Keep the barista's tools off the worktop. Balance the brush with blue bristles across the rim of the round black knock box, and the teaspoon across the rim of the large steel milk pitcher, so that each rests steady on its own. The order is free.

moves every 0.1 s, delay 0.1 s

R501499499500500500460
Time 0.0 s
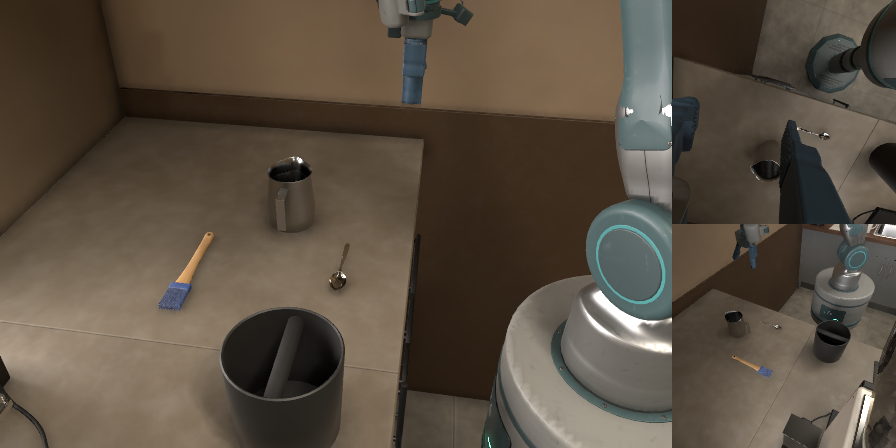C535 R531607489500600499483499401090e569502411

R495501496500502500460
R486505492500505500460
R473510487500510500470
R462515482499514501500
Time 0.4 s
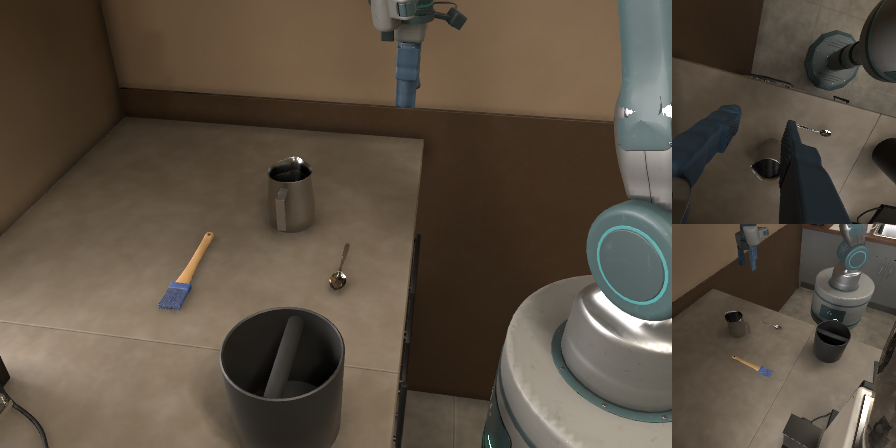C535 R527608487500600499478499402050e568503411

R456518479499517501500
R454519479499518501500
R455519480500519501500
R456519480499519502500
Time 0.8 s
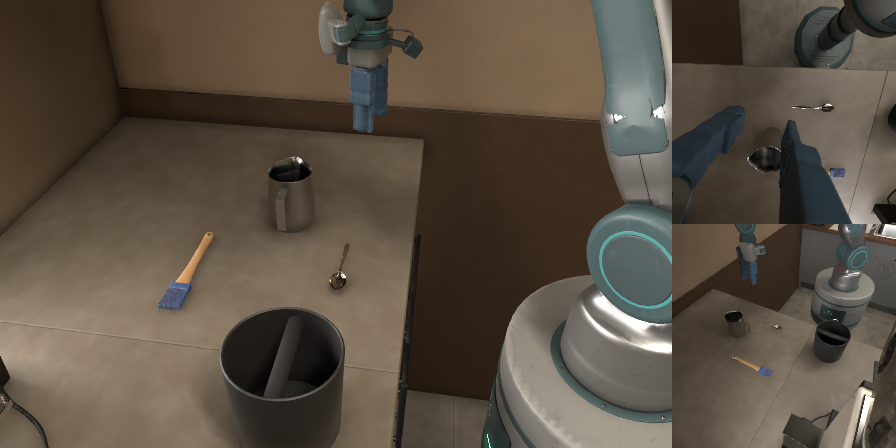C535 R508616479500600498455498411048e560505412

R457518480499519502500
R458517481499519502500
R458518481500519502500
R459518481500519502500
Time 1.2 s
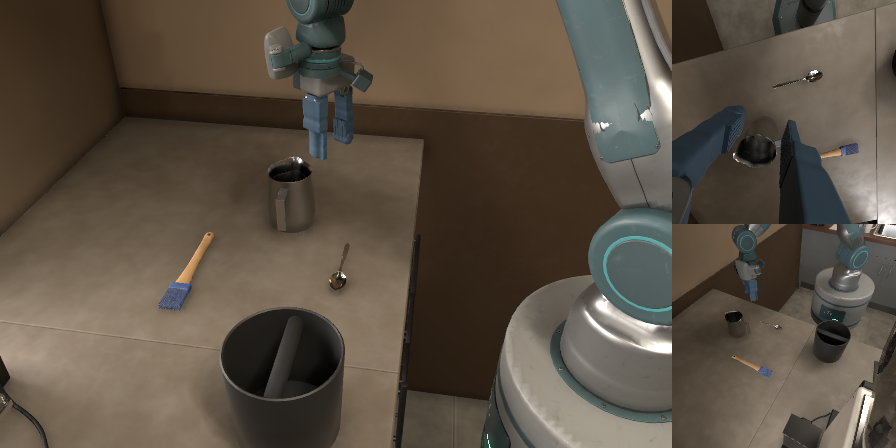C535 R490625471498600497432497426048e550510414

R460518481500519502500
R460518482499519502500
R460518482499519502500
R460519482500519502500
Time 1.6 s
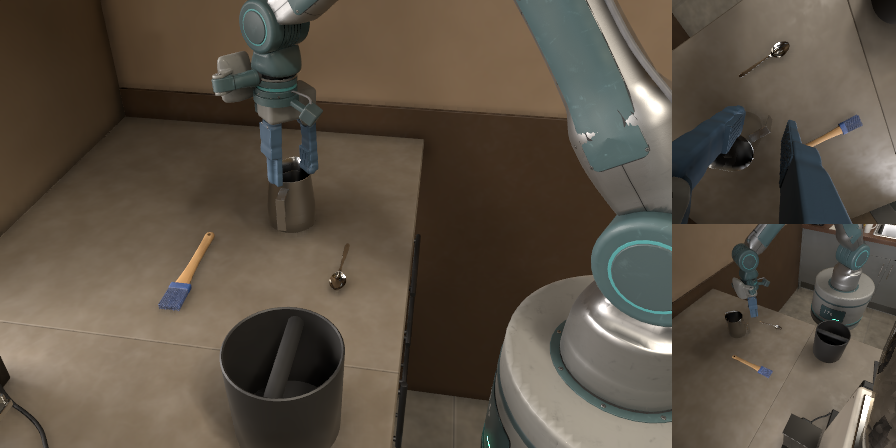C535 R473633464497600497415495448048e539515415

R460519482500519502500
R460520481500519502500
R459521482500519502500
R458523482500519502500
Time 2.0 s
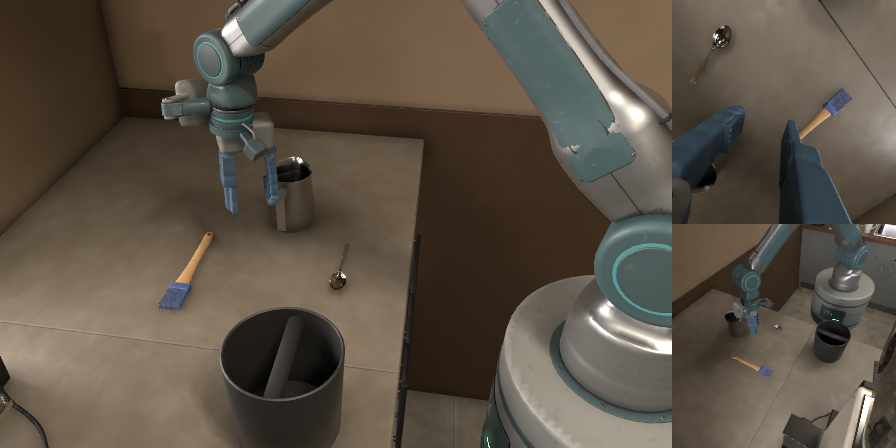C535 R456642457495600498404494473048e528523414

R458525482500519502500
R458527481500519502500
R460529482500518502500
R464532483500517502500
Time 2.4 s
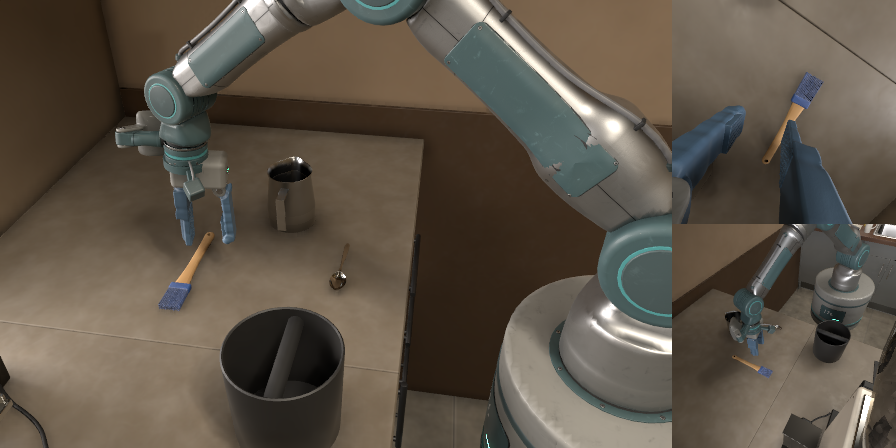C535 R438653450493600500400493500048e516534413

R473531487501513502500
R485526492501508502500
R495516497
hold
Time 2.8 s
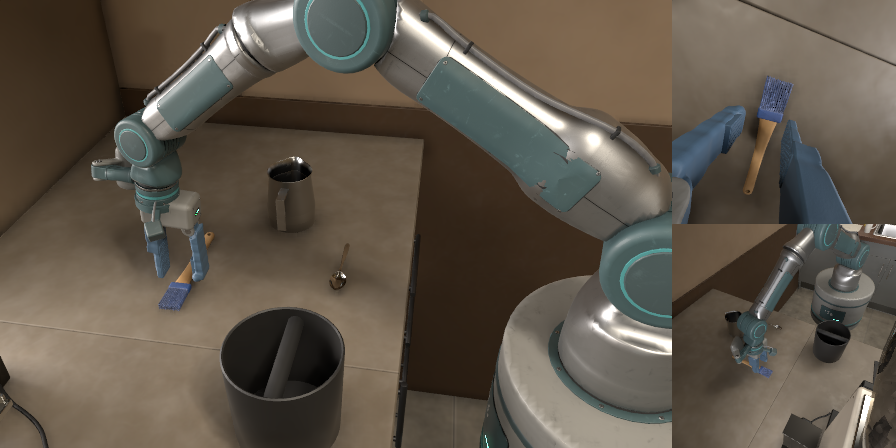C535 R428665445492600501402492516048e506546412

hold
R501498499
R501499499500500500500
hold
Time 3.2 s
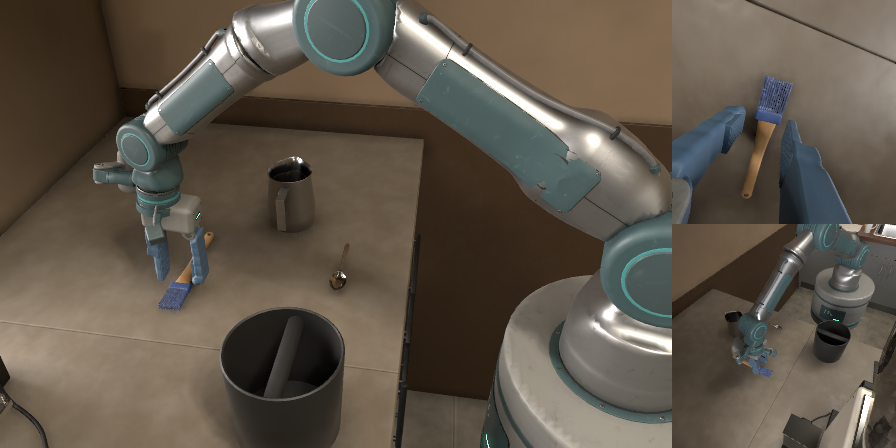C535 R428666445491600502402491516048e506547412

hold
R501500499
R500502500
R500504500
R501504500
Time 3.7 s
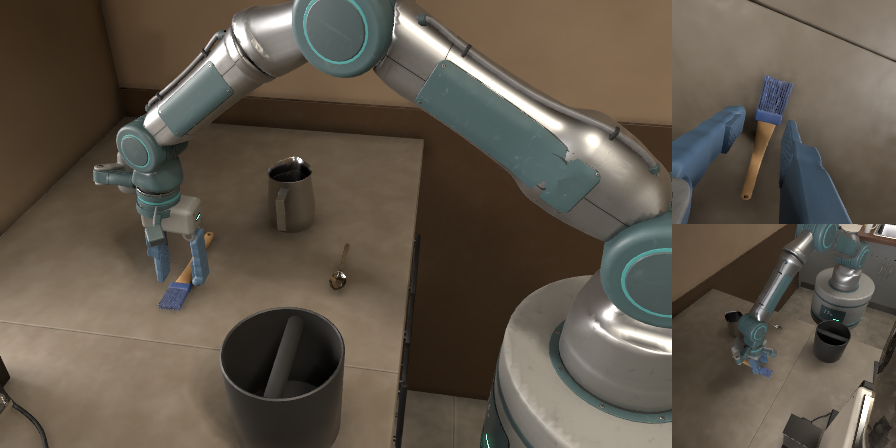C535 R428667445491600501402491516048e505547412

R501504499500501500500
R501504499
R501504499
R501504499
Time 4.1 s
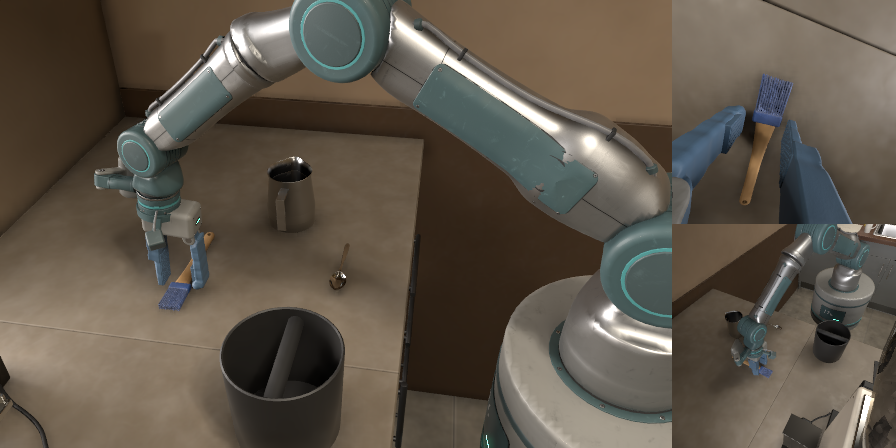C535 R428669446492600501402492517048e505549412

R501504499
R501504499
R501503499
R501503499
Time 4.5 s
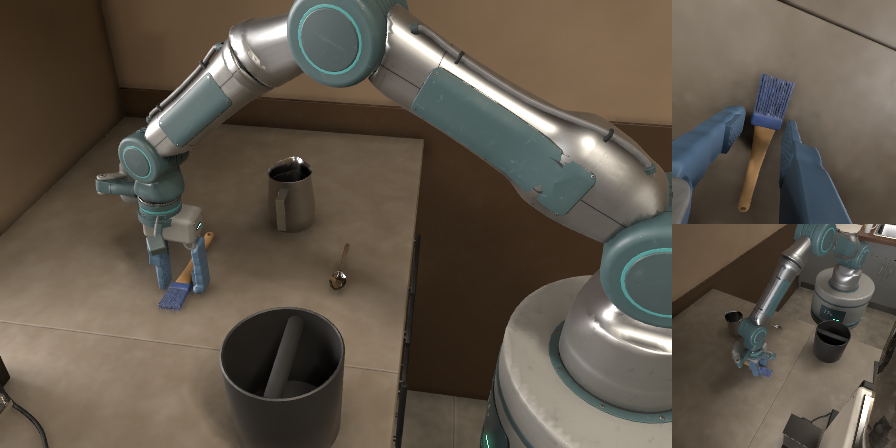C535 R428672446492600501402492517048e504550413

R501498499
hold
hold
hold
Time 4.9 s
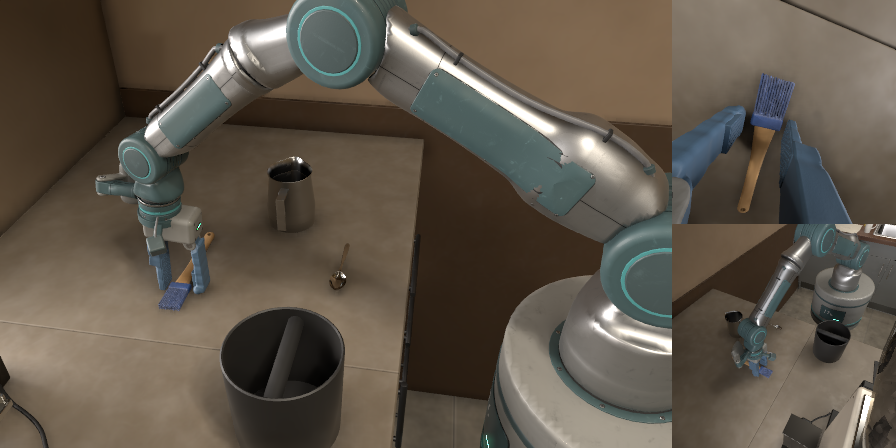C535 R428672446492600501402492517048e504551413

hold
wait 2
R501499499500500500475
hold
hold
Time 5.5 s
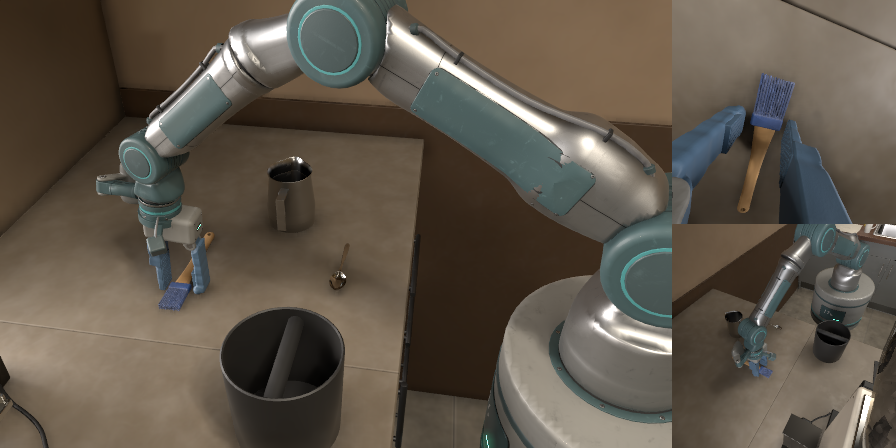C535 R428672446492600501402492517048e504550413

hold
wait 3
R501498498
R502497498
R502497498
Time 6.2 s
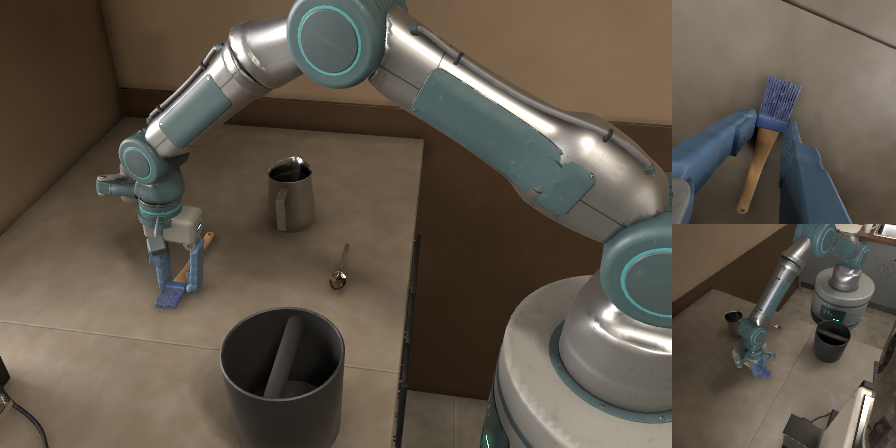C535 R428672446492600501402492517035e504551413

hold
hold
R501486498
R502473496
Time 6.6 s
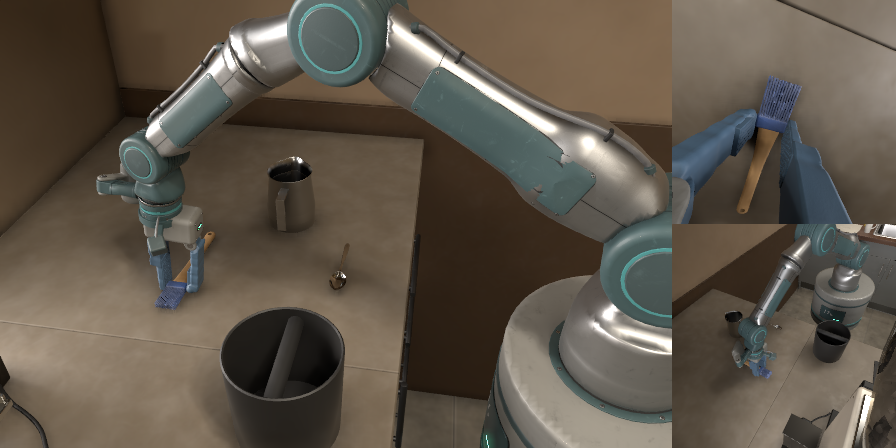C535 R428671446492600501402492517035e504550413

R506458490
R511452482500499500500
R517450473
R521454466
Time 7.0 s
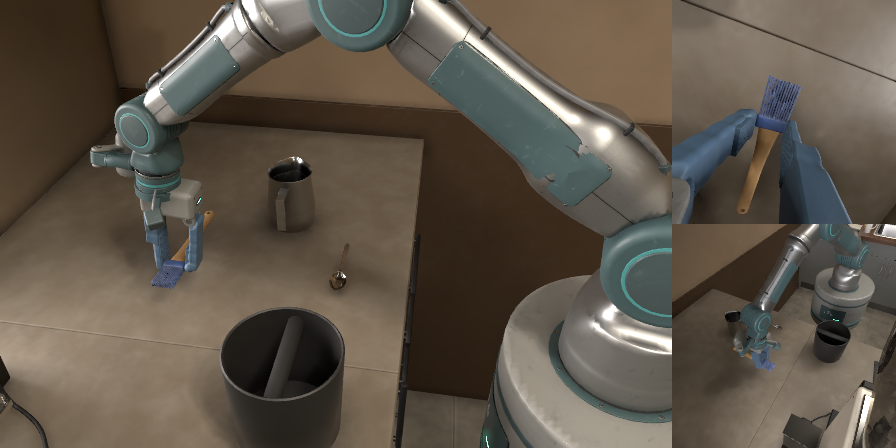C535 R431655441491600501402491516035e510539409

R524460462
R525464458
R527468456
R528471454500499499500
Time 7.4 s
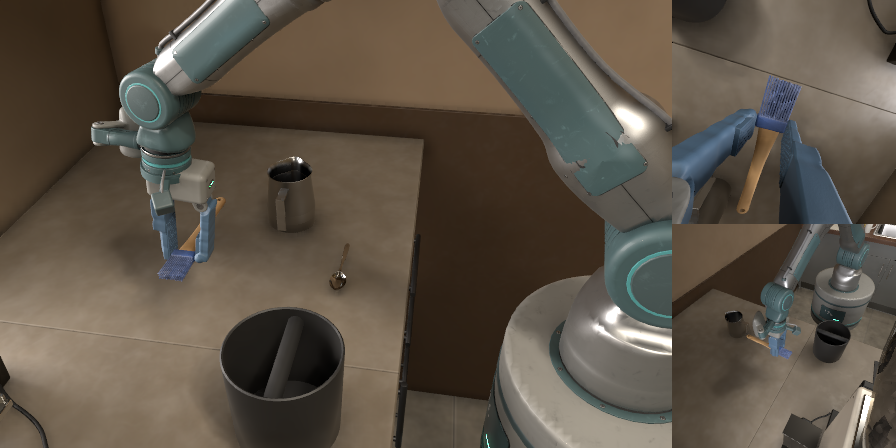C535 R440639425491600502402490516035e521523399

R529474453
R529477452
R529480451499499499500
R530483451
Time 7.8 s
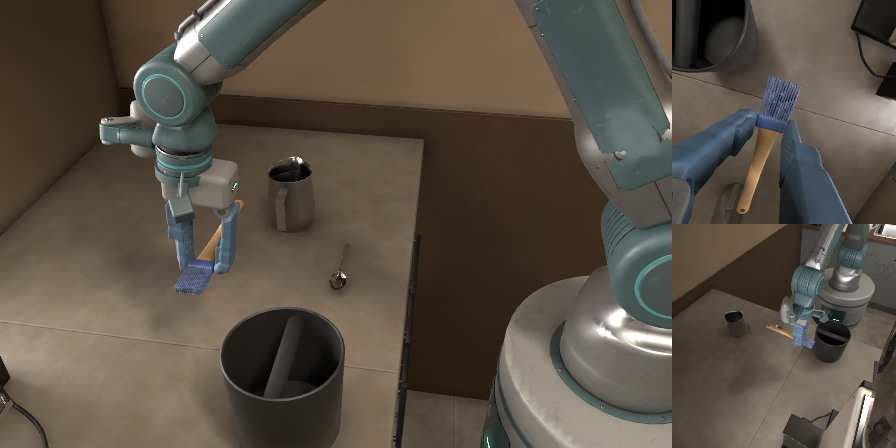C535 R452629406491600502402490516035e533511388

R531485450
R531488449
R531492449
R531498449
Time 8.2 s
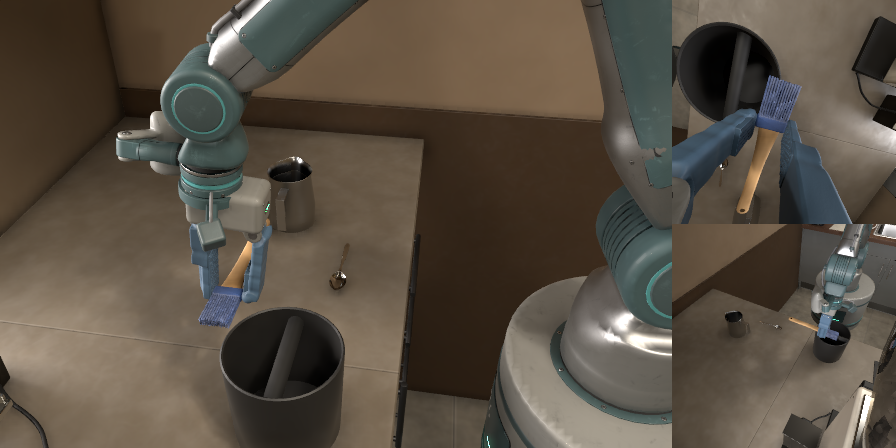C535 R464623385491600502402491515035e546503379

R530507452499499499500
R527516457
R518521471
R509522485
